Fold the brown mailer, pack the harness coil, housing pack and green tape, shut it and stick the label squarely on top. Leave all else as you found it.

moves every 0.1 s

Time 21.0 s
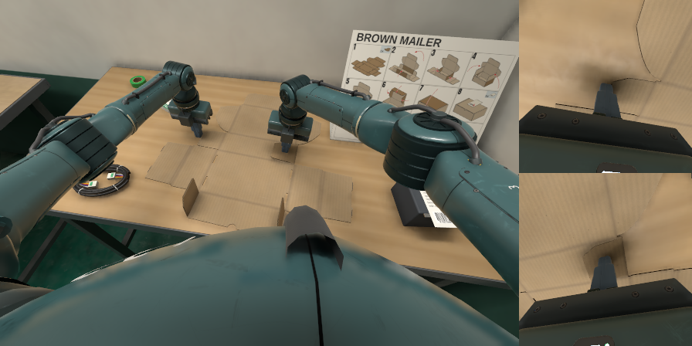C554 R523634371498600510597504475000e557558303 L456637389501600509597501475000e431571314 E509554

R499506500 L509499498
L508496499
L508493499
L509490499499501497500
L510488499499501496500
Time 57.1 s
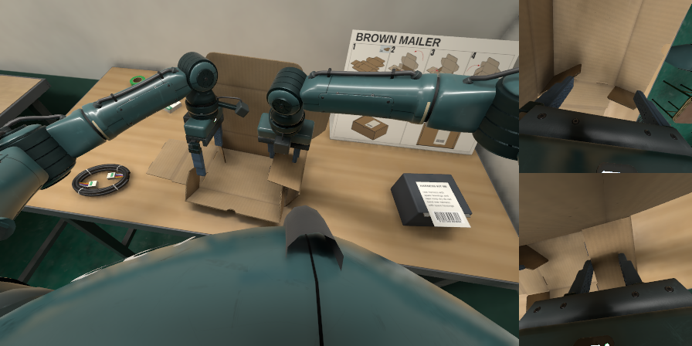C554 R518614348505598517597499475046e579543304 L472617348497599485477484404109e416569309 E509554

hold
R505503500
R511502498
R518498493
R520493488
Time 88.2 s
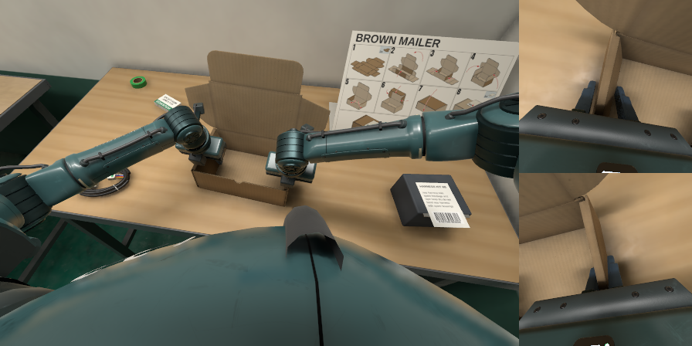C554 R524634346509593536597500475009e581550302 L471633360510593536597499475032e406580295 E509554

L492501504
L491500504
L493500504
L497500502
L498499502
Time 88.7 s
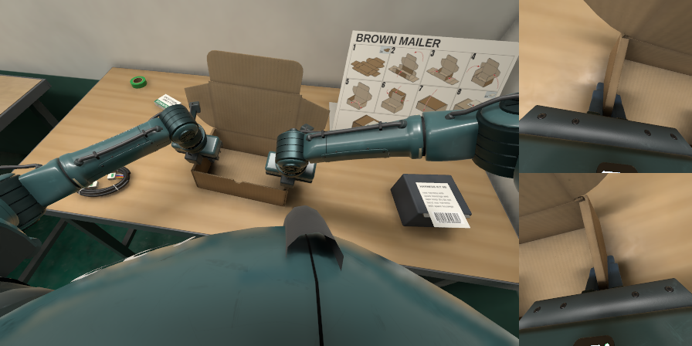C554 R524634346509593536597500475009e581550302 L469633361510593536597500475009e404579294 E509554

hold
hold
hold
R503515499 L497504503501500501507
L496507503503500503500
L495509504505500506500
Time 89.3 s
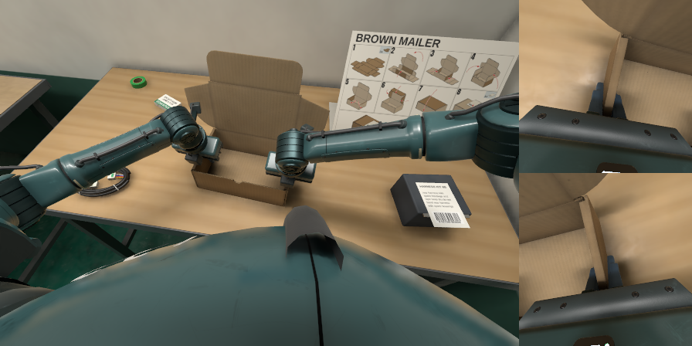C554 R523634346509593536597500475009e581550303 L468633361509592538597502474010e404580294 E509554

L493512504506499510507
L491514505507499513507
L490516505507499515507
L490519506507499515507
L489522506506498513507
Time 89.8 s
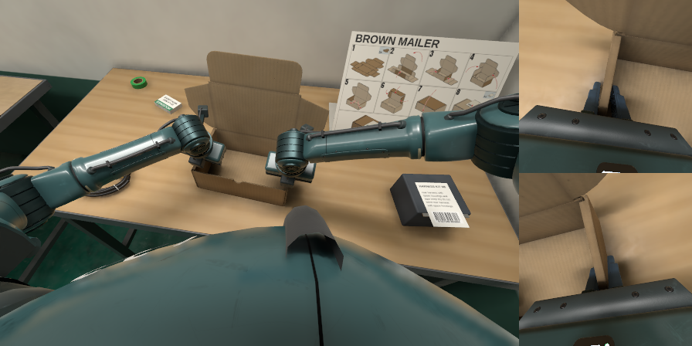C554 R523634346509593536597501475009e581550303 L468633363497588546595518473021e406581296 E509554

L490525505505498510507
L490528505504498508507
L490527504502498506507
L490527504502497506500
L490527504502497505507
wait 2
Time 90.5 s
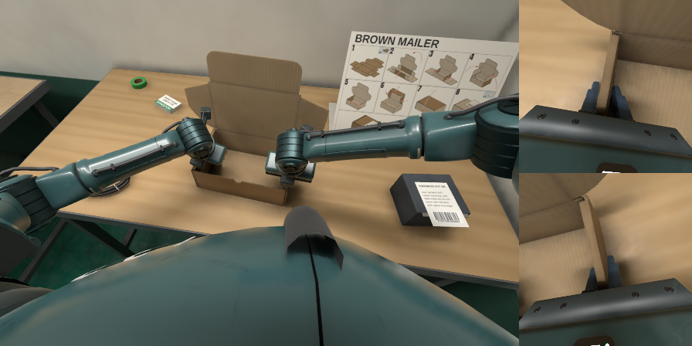C554 R523634347509593536597501475009e580550303 L467634363494587548594522473024e407581296 E509554

R502513500 L492524503499497501490
R502511500 L494521501497496497500
R502509500 L496517500494497493500
R502506501 L498512500493499491490e493496497
R505504505 L502509503493500491490
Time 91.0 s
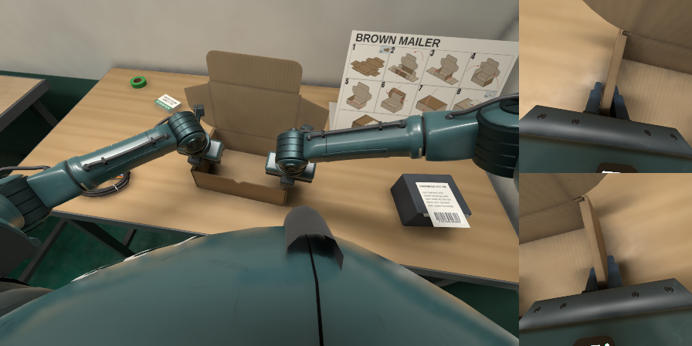C554 R523634346509593536597500475009e581550302 L468634361504592540597506476014e406581294 E509554

R510503510500499499500 L508506507494500492492
R517502515 L513505511497500495493
R521502517500499499500 L517505514499500499495
R522502517500499499500 L518505515500499501495
R522502516 L517505515500499501495
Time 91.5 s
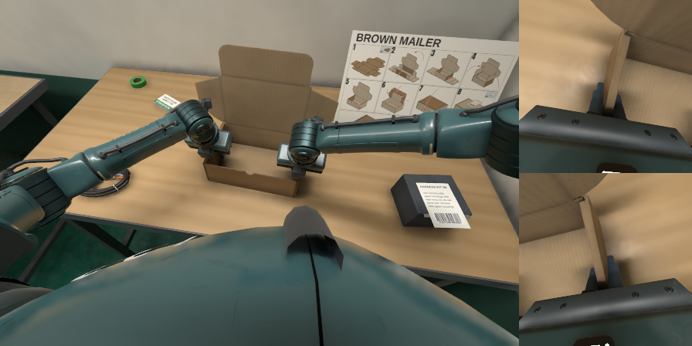C554 R531634353508593536597500477009e584549301 L476634367509593536597499477009e412581298 E509554

R518503514e505496499 L514505513
R515503511500499499527 L511505510500499500527
R510503507 L506505505
hold
hold
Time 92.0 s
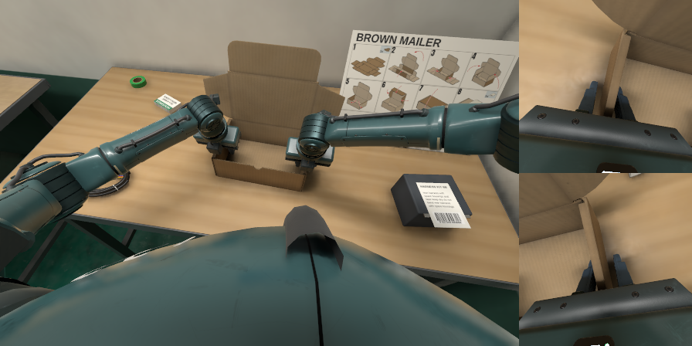C554 R536634357508593536598500478034e586548301 L480634370509593536598500478034e417581301 E509554

hold
hold
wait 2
R501495499496500501500 L501497500497500501500
R501486498492500502500 L501489499493500501500
R500470498487501503500 L502473498489500502500
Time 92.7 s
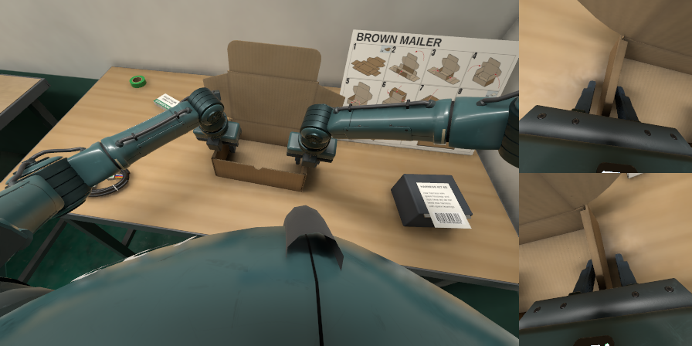C554 R536630356507595529598500478036e587546300 L479631370507595530598500478036e418580302 E509554

R499458496483500504500 L501461496485501503500
R499450494481500505500 L500454495482502504500
R502450490482500504500e502478501 L496455494481504504503
R509450481487500503500e515475495 L483464490485510504500
R517451470492500502500e528472487 L468477487490516503500
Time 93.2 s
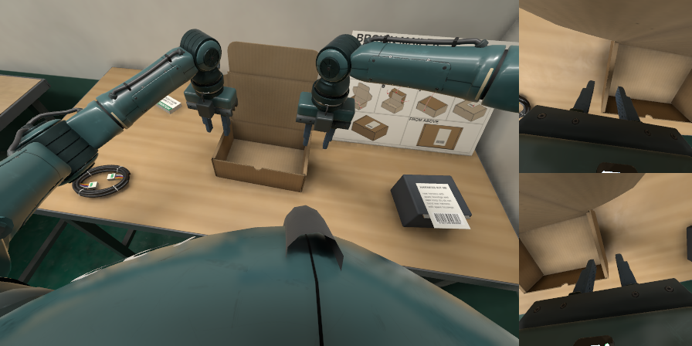C554 R538605350500600502597500478036e590535300 L475611366500600502595500468039e423570312 E509554

R525450460 L450492485495522503500e462491489
R530449454 L439503486497525502500e452491480
R531449452 L432509487499526501500
R531451453 L429511489499527500500
R532450455 L428510491499528501500
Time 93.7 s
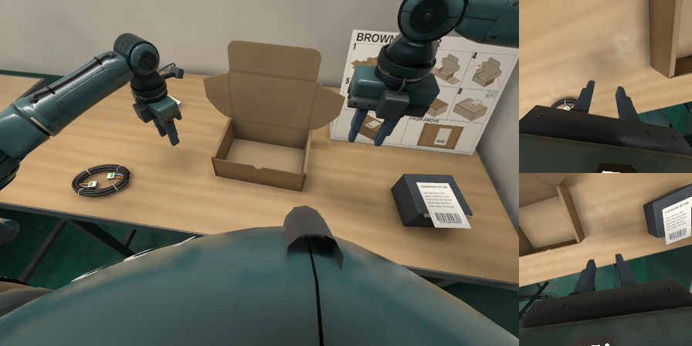C554 R553577327499600501598501478036e612520284 L441613360497600499571501429039e401564301 E509554

R531451456 L428510493499528501500
R530453457 L430508493499528501500
R527457461 L431507493499527501500
R521468470 L436507492500527500500
R513480481499500499500 L441508491500526500500
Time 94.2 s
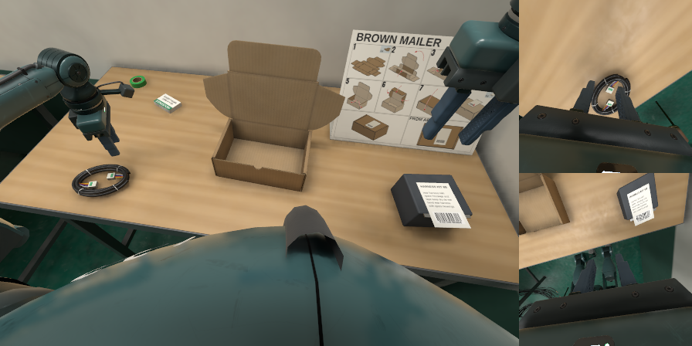C554 R567556307499600501598501478036e626514265 L406617356495600499529500404039e384557287 E509554

R506491491 L456507493500521501500
L472506495500514501500
L487504497
L496502499500502500500
hold
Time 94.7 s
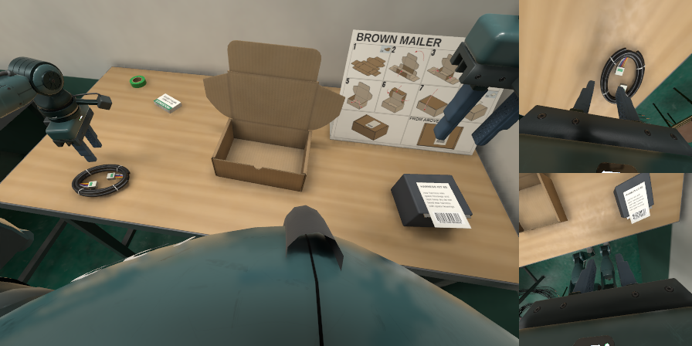C554 R567554306500600500598500478036e627514263 L395619354494600499512500401039e380554281 E509554

hold
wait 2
L501499499
R500500499
L500499499
hold
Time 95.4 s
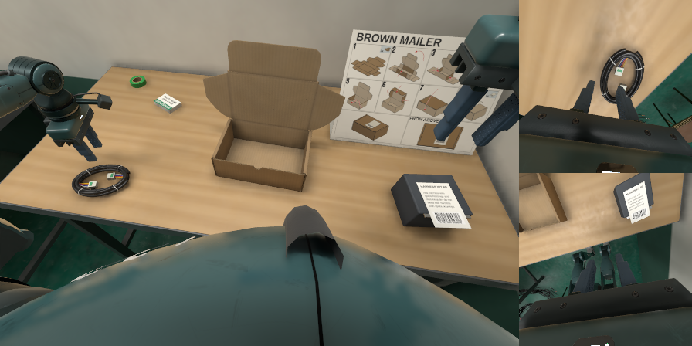C554 R567554306500600500598500478036e627514263 L396619354494600499512500401039e380554281 E509554

hold
hold
L499507500
L498515500
L497525500499501501500
L496531501
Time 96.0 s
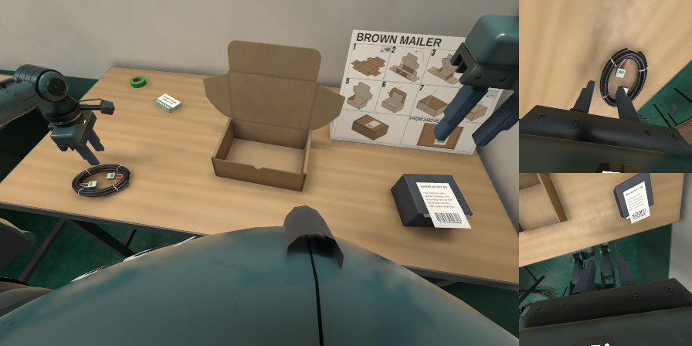C554 R567554306500600500598500478036e627514262 L395624354494600499512500401039e381556282 E509554

L497531501
L498525500
L499517499
L499510500e501500501
hold
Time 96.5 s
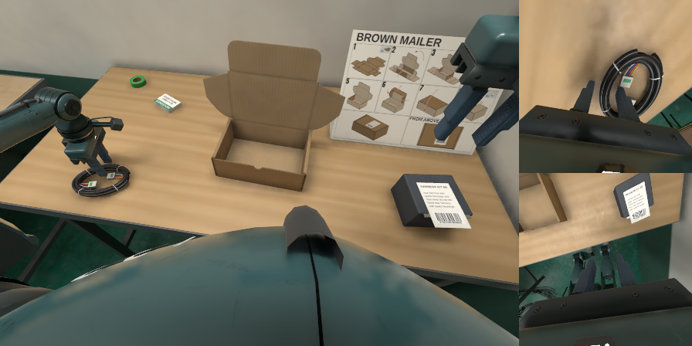C554 R567554306500600500598500478036e627514262 L394636353494600498511499401039e383560283 E509554

L500501501
hold
L500500500500500500461
hold
hold
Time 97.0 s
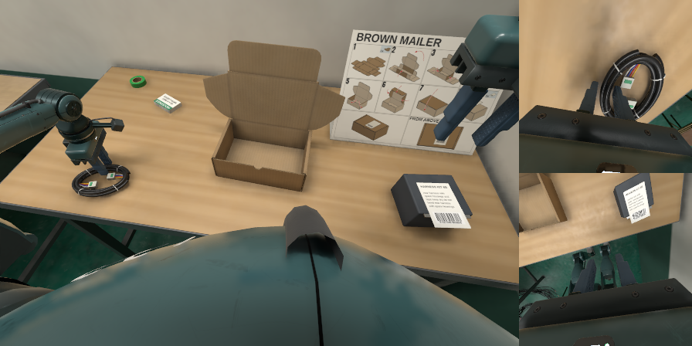C554 R567555306500600500598500478036e627514262 L394636354494600499511499401023e383560283 E509554

hold
hold
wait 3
L500492500
L501482500
L506468500501495499500
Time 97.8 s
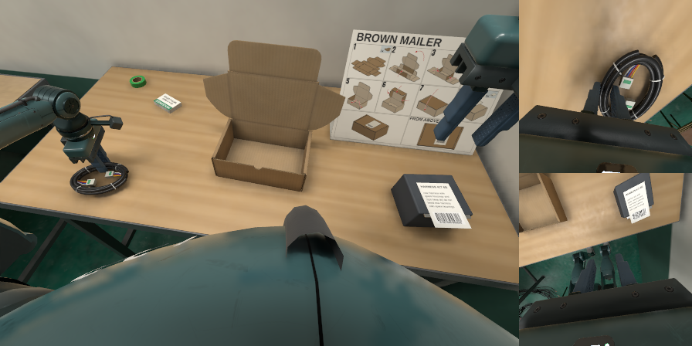C554 R567555306500600500598500478036e627514262 L394633354494600499511500401020e383558283 E509554

L513459500501487499500
L527459499500476498500
L540467497499468498500
L550477495498463498500
L555483493498461497500
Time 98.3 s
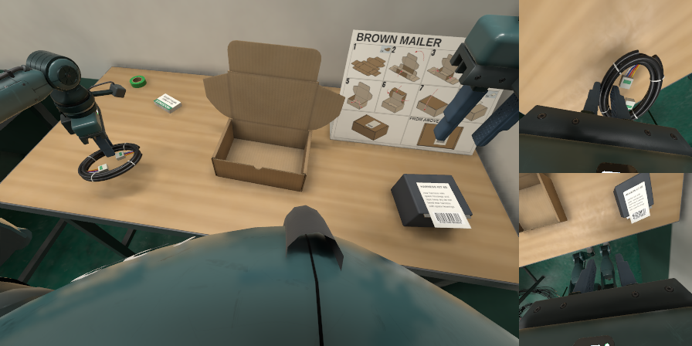C554 R567555306500600500598500478036e627514262 L410615352497600498553499415020e382555284 E509554

L556487490498461497500
L555489488498461498500
L554491488497460498500
L555492488497459498500
L555493488497458499500e518512516
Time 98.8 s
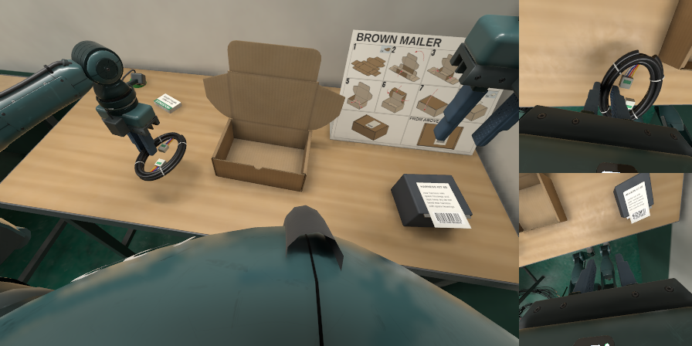C554 R567555306500600500598500478036e627514262 L438610347504600495596494471020e389562290 E509554

L555493489497458499500
L555494491497459500500
L555494494497459500500
L556495498497459501500e535510524
L557496502497460501500e539505526
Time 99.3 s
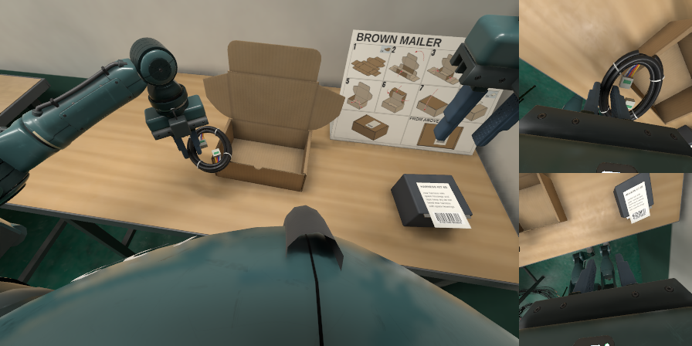C554 R567555306500600500598500478036e627514262 L467607342508600495590495543020e404569301 E509554

L559497508498460502500e543499529
R501500500 L560499511498460502500e549499527
L560501516499461502500e555501523
L557503518499464502500e557502517
L544505516500473502500e546501511
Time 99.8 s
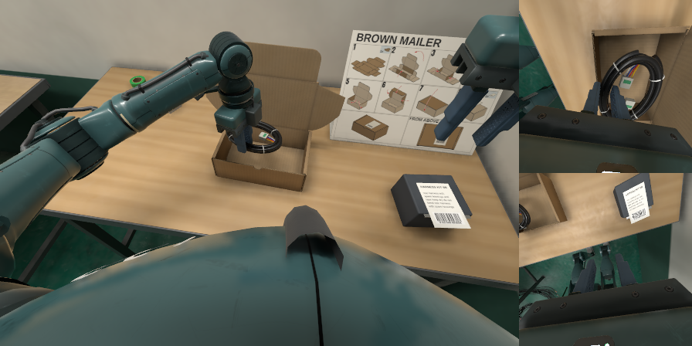C554 R568555306500600500598500478036e627514262 L498607349507600497541500591020e430569314 E509554

L528505512500482501500
L512504507
L503501503501497500500
hold
hold
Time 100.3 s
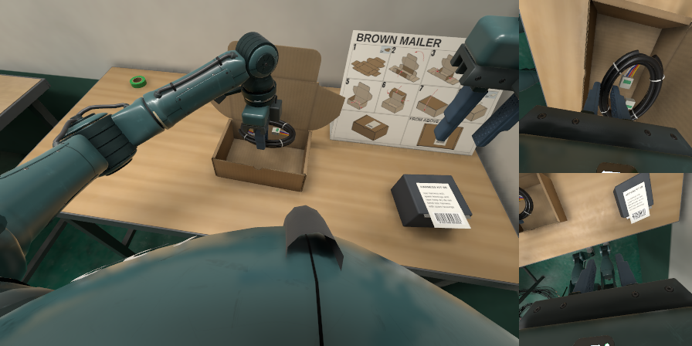C554 R568555306500600500598500478036e627514262 L506608352506600499526500597020e439569316 E509554

hold
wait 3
L499499500
hold
hold
hold
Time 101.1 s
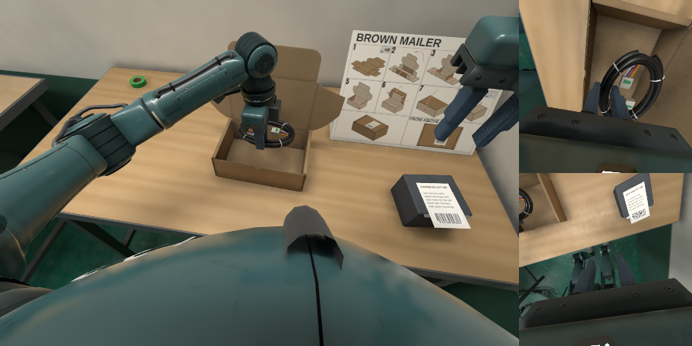C554 R568555306500600500598500478036e627514262 L505608352506600499526500597020e438569315 E509554

L500511500
L500525500
L499541500500499500500
L499550501
L499548501
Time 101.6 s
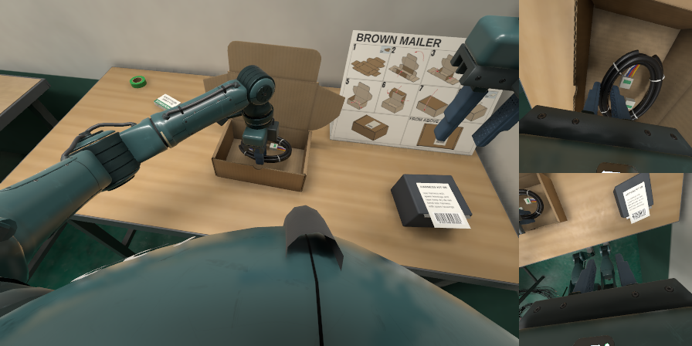C554 R568555306500600500598500478036e627514262 L505626352506600498525500597020e439575312 E509554

L499539501
L500525500e501506496
L500515500500500500514e500502499
L500506500
hold
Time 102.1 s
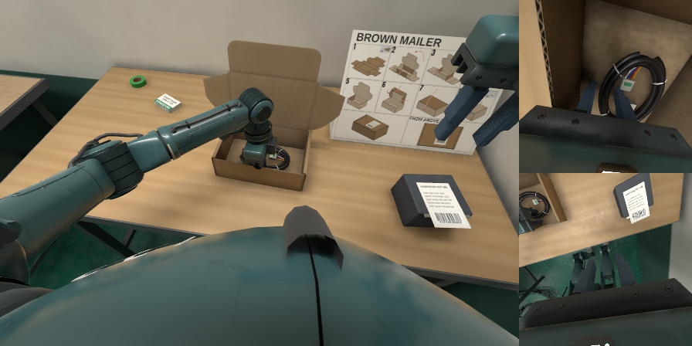C554 R568554306500600500598500478036e627514262 L505636352506600498525500597034e440579310 E509554

L500500500
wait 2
L500492500
L500483500
L500468500
L500458500
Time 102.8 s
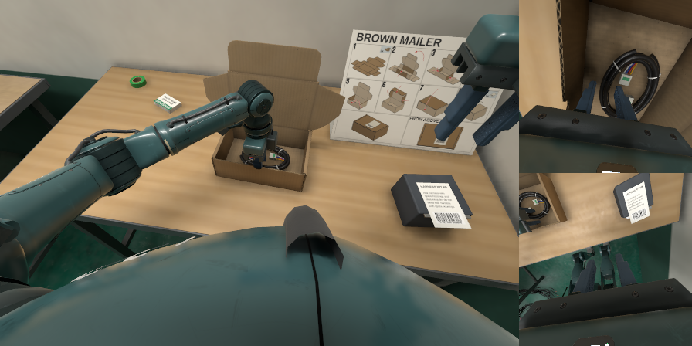C554 R568554306500600500598500478036e627514262 L505629352506600498525500597034e439577311 E509554

L501453500501503500500
L502456498502508500500
L505465493503518501500
L508474489505528503500e501484508
L510482486508535505500e502484508
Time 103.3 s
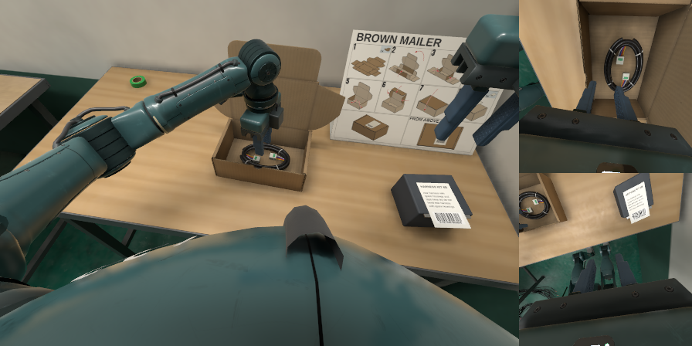C554 R568554306500600500598500478036e627514262 L507609350504600502547496588034e438569316 E509554

L509487486510538507500
L506490486510538509500
L503490487509537510500
L499490488509537512500
L496490489508538513500e497477508
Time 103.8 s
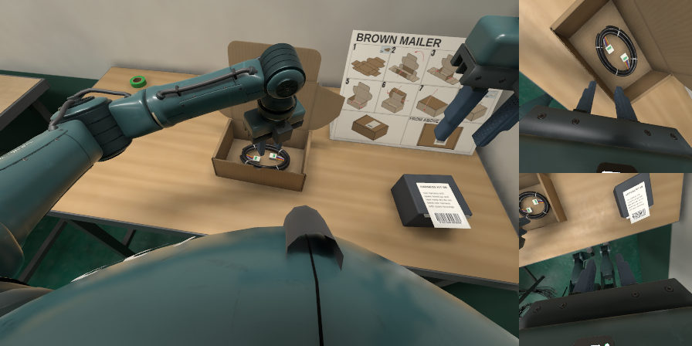C554 R568555306500600500598500478036e627514262 L509603343495598521593497537034e439563319 E509554

L492491491507538515500e494471509
L488491493506537516500e493471508
L484491494504537517500
L482489496502536518500
L478488497500536518500
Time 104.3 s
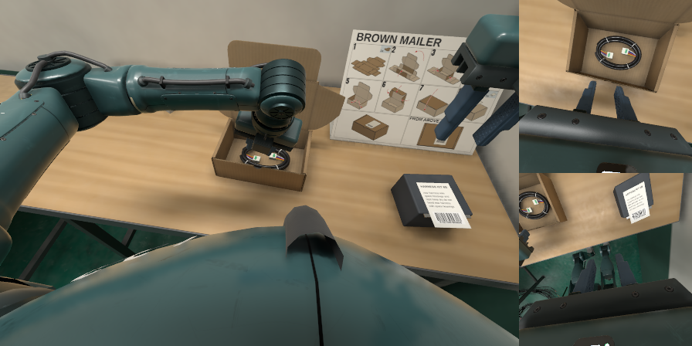C554 R568554306500600500598500478036e627514262 L503598339486592537593526472034e435550322 E509554

L475487497499537518500
L472486497497536518500
L471485497495536517500e473477495
L469483497492535516500e467476492
L467481496490535514500e465475489
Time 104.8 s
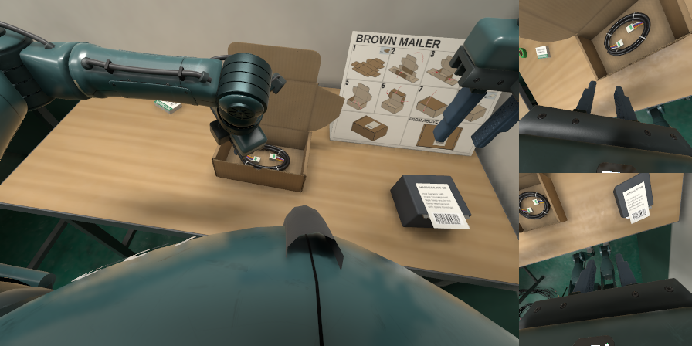C554 R568555306500600500598500478036e627514262 L488591337484589542545545423034e421540320 E509554

Re499500499 L465476494487536512500
L466473492486534509500
L478481494491521505500
L492494498496508502500
hold
